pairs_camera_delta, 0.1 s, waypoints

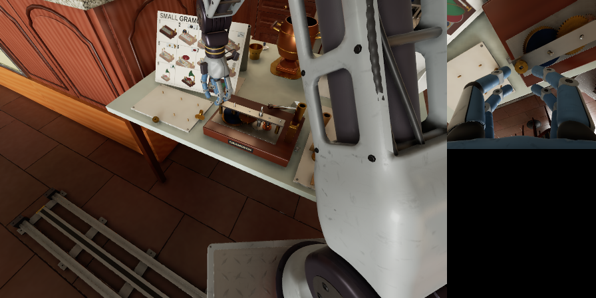R -25 -191 684, 0 62 78, 61 62 -49, 34, tips 19 -25 147, 18 25 146, -18 25 146, -18 -25 147. Base. Head -3 53. Camera 554, 0 -61 -79

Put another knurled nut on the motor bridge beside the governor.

position x=-24 y=-10 z=-13 rotation rx=+1.0 ry=-10.3 rz=-17.8 grip=+2 thumb thumb_x=+0 thumb_y=-1 thumb_z=+0 index index_x=+0 index_y=+1 index_z=+0 middle middle_x=+0 middle_y=+1 middle_z=+0 ring ring_x=+0 ring_y=-1 ring_z=+0 | base forward=+0 left=+0 turn_left=+0.0
